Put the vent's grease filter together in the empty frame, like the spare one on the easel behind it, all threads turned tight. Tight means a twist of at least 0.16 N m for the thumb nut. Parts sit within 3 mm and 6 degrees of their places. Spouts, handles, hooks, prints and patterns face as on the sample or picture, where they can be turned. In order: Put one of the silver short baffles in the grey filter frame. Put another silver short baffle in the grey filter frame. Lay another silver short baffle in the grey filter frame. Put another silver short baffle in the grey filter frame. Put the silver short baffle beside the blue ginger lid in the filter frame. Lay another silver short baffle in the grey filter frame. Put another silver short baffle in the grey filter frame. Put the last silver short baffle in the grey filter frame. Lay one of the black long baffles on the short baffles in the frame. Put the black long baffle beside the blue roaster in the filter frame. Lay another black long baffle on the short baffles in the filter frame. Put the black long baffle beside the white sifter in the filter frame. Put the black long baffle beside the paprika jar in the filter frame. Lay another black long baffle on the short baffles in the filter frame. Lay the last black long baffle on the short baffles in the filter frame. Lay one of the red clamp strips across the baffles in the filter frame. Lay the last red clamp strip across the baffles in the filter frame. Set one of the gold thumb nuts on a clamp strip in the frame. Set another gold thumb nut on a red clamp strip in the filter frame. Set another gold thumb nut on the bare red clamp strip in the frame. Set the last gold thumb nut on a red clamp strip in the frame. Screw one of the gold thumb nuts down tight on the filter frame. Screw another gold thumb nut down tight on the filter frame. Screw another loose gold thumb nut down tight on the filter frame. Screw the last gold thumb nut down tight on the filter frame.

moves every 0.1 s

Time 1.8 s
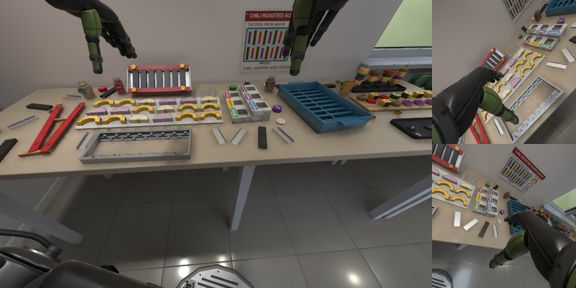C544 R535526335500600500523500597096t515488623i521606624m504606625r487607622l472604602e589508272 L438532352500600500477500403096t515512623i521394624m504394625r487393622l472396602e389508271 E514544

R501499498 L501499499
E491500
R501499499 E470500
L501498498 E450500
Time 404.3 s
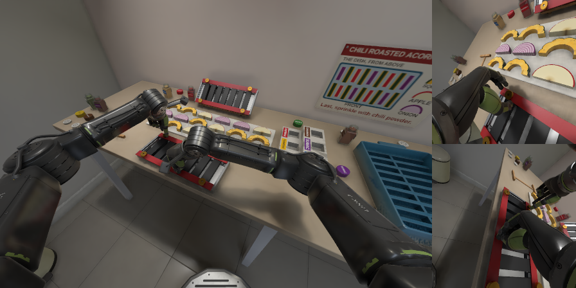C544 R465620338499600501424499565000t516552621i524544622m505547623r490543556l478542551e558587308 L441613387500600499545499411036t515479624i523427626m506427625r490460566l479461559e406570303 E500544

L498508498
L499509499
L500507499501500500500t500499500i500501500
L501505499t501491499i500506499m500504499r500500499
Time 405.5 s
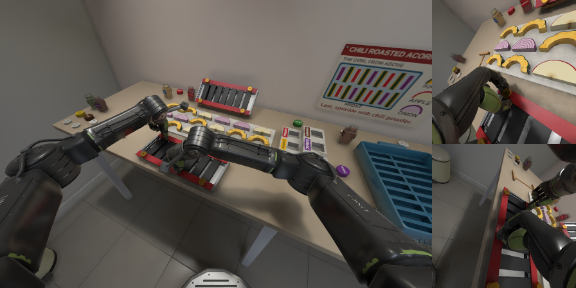C544 R465620338499600501424499565000t516552621i524544622m505547623r490543556l478542551e558587308 L440618387500600500546501411026t515475624i524431626m506436626r490460567l479461560e406573302 E500544

Lt503473492i498514496m500511495r500500497l500500497
Lt504466486i498518494m499515492r500500497l501500497
Lt502476491i498512496m499512494r500500497
Lt501480493i498510497m500510495r500500497l501499498
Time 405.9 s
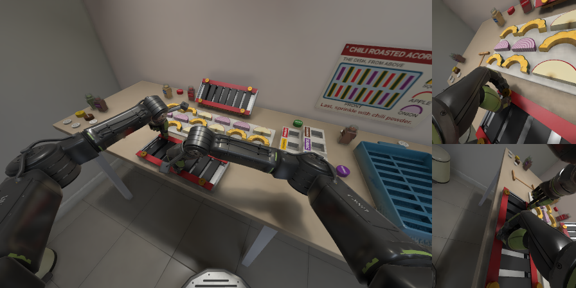C544 R465620339499600501424499565000t516552621i524544622m505547623r490543556l478542551e558587309 L440618387500600500546500411016t516468623i524436625m505438624r490460563l479461557e406573302 E500544

Lr500500497l500500498
Lr500500497l500500498
Lm500510496r500499497l500500498
hold
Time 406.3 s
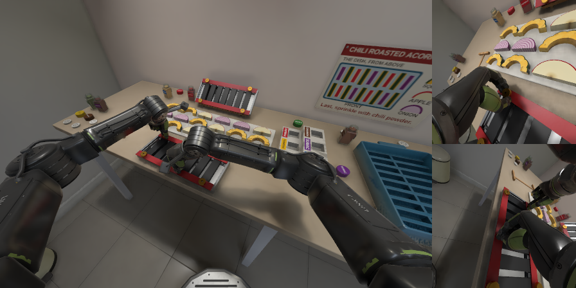C544 R465620339499600501424499565000t516552621i524544622m505547623r490543556l478542551e558587308 L440618387500600500546500411017t516469624i523435625m506437625r490460559l479460554e406573302 E500544

Lr500499498l500499498
hold
hold
L501499500500506500500r500499499l500499499
L500499500500513500500e492497496
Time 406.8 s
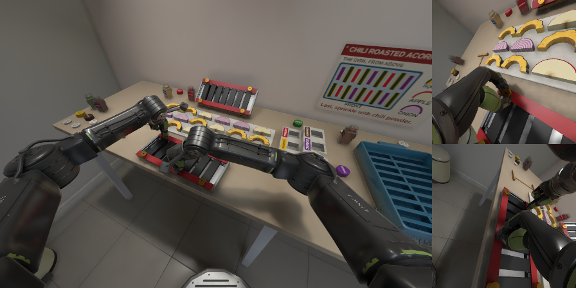C544 R465620339499600501424499565000t516552621i524544622m505547623r490543556l478542551e558587309 L440618387499600500540500408017t516469624i523435625m506438625r490458557l478459552e405573302 E500544

L500499500500517500500t501478492i499511497m499511496l500499499
L500499501500519500500t501474490i499513496m499512495r499499499
L501499501500520499500t501471487i498515495m500512494
L501499500500521499500t501469486i498516494
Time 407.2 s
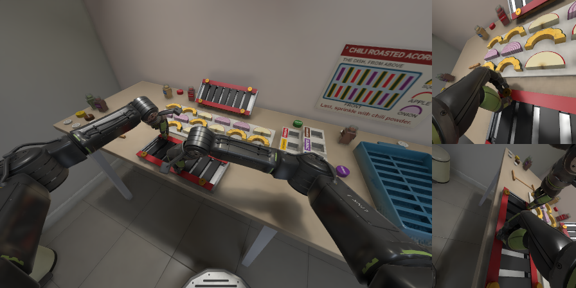C544 R465620339499600501424499565000t516552621i524544622m505547623r490543556l478542551e558587309 L439619387500600500513500401016t518469624i523435625m506440624r490457556l478458551e400573299 E500544

L501499500500521500500
L502499501500520500500t497470486i498517494m500510495
L503499501500515499500
L503499500500510499500t493471487m500508496
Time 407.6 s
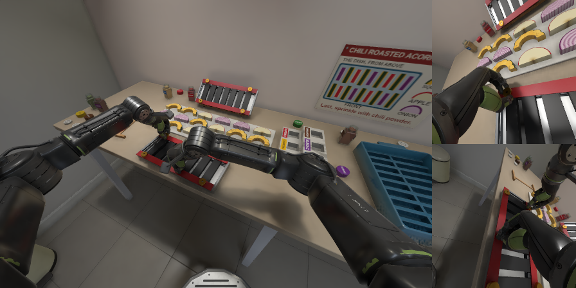C544 R465620339499600501424499565000t516552621i524544622m505547623r490543556l478542551e558587309 L439619387500600500488500401014t522468623i523434625m506442623r490457556l478458551e398573297 E500544

L503499500500508500500
L503499500500508500500
L501499499500499500500t491471487
hold
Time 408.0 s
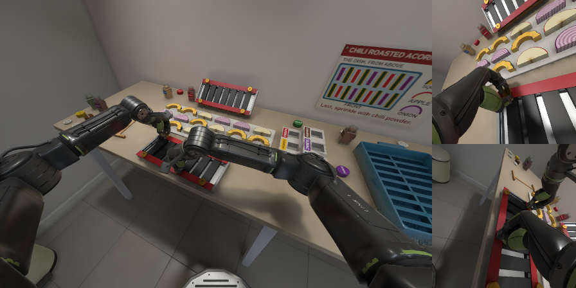C544 R465620339499600501424499565000t516552621i524544622m505547623r490543556l478542551e558587309 L439619387500600500485500401015t522468623i523435625m506441624r490457556l478458551e397573297 E500544

Lt490471487m500509496
L501499500
Lt489471486
R503511497 Lt491475489i499515495m500508497
R505500497 Lt495489497i500506499m500503499
R507486497 L501498500t500501500i500499500m500499500
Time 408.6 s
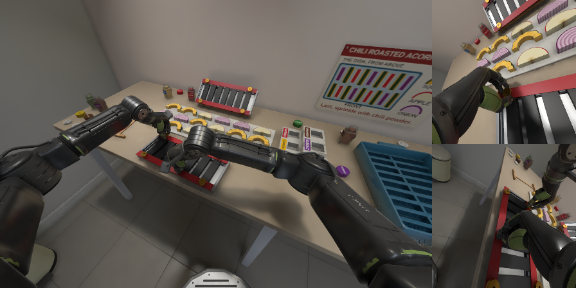C544 R466620338501600500424501565000t516553620i525545623m505547623r490543556l478542551e558586308 L439619387500600500485500401016t521469624i524434625m505441624r490457556l478458551e398573297 E500544

R518467497t502511494i497500500m500496497r500499501l501500501 L501497500t500502500i499497500m500497500
R534453497t499481504i500517504m501521504r500499502l500500503 L501496499t500504500i499496500m500495500
R549455496500501500500t499457506i500538503m501542506r500497506l500499505 L501487498t496508500i500492500m501489501r500500503l501502502
R557463495t499449506r500498508l501498507 L500475497500501500500t494507500i500497500m501493501r500501504l500501503
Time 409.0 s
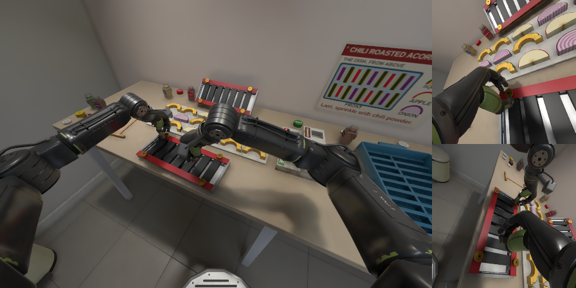C544 R482602337500600500424500565024t516532624i526572627m506569625r490540561l478541555e569580309 L439615387500600500485500401030t520475624i523427625m506432625r490458558l478459552e397572296 E500544

R562472494499501500500l501498505 L497462491500503500500t495516501i501487500m501484501r501503504l501502506
R565479494i498511498m500513499e555489481 L492452483500505500500t497519500i500483500m500480500r500502505
R566484494500501500500r500500502l500500501 L485452472500509500500t499515500i500486500r500501505l500500503
R567488494500502500500r500500501 L479459461500512500500t499508500i500494500m500492500r500499503l500500502
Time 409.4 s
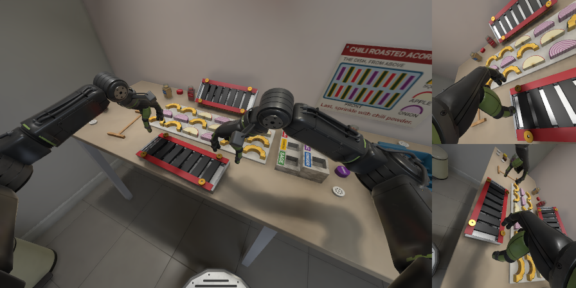C544 R510594335500600501426499567069t515505625i524589625m506589625r490540566l478539559e593575301 L434596377499600500474500403067t516494624i523411625m506412625r490460564l478460558e390565292 E500544

R568493494 L475471453500514500500r500500502
R568496495 L472480449499516499500r500500502e467492461
R568498495499501500500 L471490447499517499500l501500501e468493455
R568500495 L471496447499517500500
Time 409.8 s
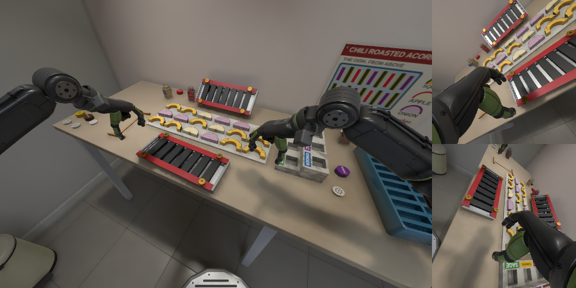C544 R540592333499600500427500568070t515504624i523589625m506590625r490540566l478539559e615573282 L422589355499600501452500412070t515496624i524411625m506411625r490460566l479461559e375562274 E500544

R567501494499501499500 L472501448499517500500
R567502494500502499500 L473503450499516499500
R566504495 L476506456499514499500
R564504495500501500500 L480508464499512500500
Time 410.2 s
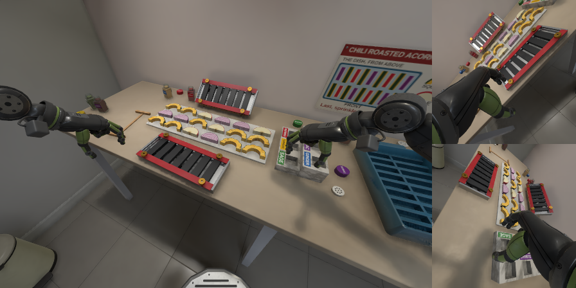C544 R569594331500600500428500569070t515504624i523589625m506590625r490540566l478539559e628567259 L411591336499600500434500425070t515496624i524411625m506411625r490460566l479460559e366560254 E500544

R557505496 L486508475500508500500
R548506496499501500500 L492508485499504500500
R534507497 L497505493499502500500
R521506498 L499502498
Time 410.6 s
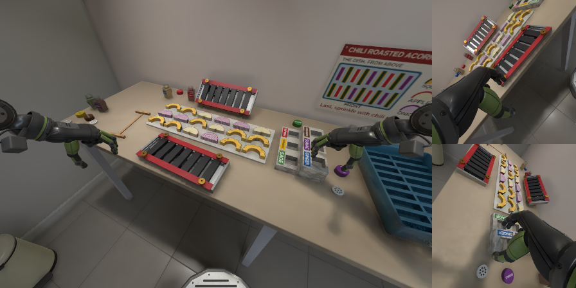C544 R587596330500600500429500570070t515504624i523589625m506590625r490540566l478539559e631561247 L408594330499600500429500429070t515496624i524411625m506411625r490460566l479460559e365559246 E500544

R510504499
hold
hold
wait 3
R499499499
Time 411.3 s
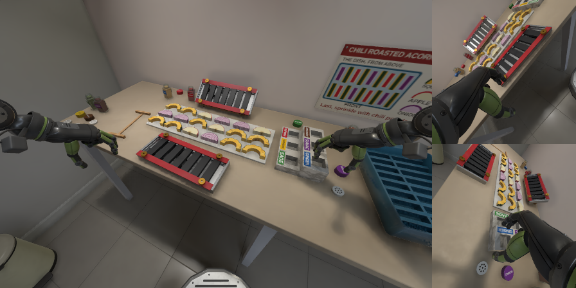C544 R589597330500600499429500570070t515504624i523589625m506590625r490540566l478539559e632561245 L408594330499600500429499429070t515496624i524411625m506411625r490460566l479460559e365559246 E500544

hold
R499499500
hold
hold
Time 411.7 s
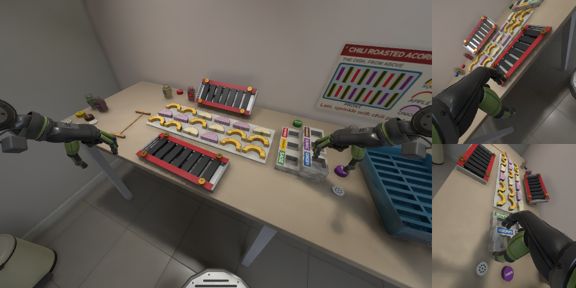C544 R588597330500600499429500570070t515504624i523589625m506590625r490540566l478539559e632561246 L408594330499600500429499429070t515496624i524411625m506411625r490460566l479460559e365559246 E500544

hold
hold
hold
hold
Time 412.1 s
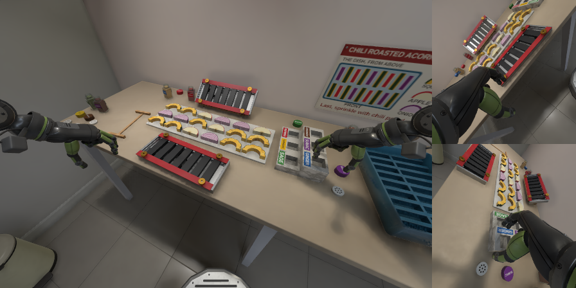C544 R588597330500600499429500570070t515504624i523589625m506590625r490540566l478539559e632561246 L408594330499600500429499429070t515496624i524411625m506411625r490460566l479460559e365559246 E500544

hold
hold
hold
hold
